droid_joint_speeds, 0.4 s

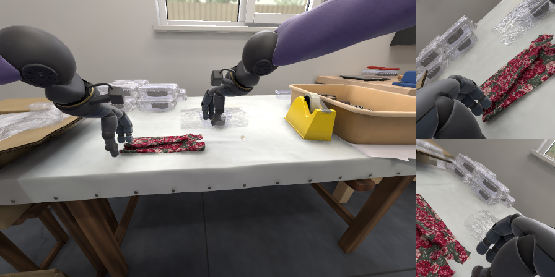R joints 103 22 -112 81 56 -34 69, 667 -58 839, 9 19 -98, 94 30 14, 16, tips 17 26 104, 26 57 106, 7 57 106. L joints 80 38 -82 100 41 -73 69, 597 169 809, -4 -2 -100, -100 -4 4, 49, tips 17 -8 106, 26 -73 106, 7 -73 106. Torso joints 246. Head -6 27. Camera 263 -9 989, 88 -9 -47, -10 -100 0

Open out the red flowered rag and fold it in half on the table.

[-0.19, -0.21, 0.11, -0.16, -0.68, -0.31, 0.59, 0.89, 0.000, -0.002, 0.003, 0.000, 0.002, 0.002, 0.000, -0.001, 0.001, 0.04, -0.12, -0.01, -0.38, -0.17, 0.36, -0.07, 0.40, 0.000, 0.000, 0.000, 0.000, 0.000, 0.000, 0.000, 0.000, 0.000, -0.001, 0.00, 0.00]
